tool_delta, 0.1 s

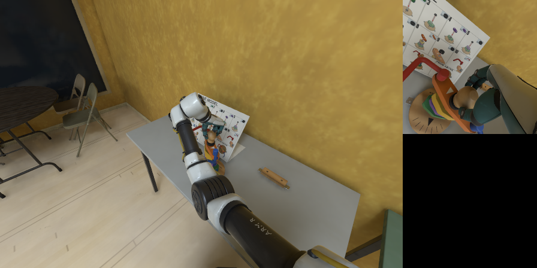R 48 460 569, 0 100 -1, 80 1 60, 38, tips 15 20 124, 24 73 125, 6 73 125, -10 41 57, -21 40 52. Base. Camera 722, 0 62 78, 100 0 0

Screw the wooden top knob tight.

R499501500500500543485t502520496i499491498m500490497r500500500l500501499 B500500500
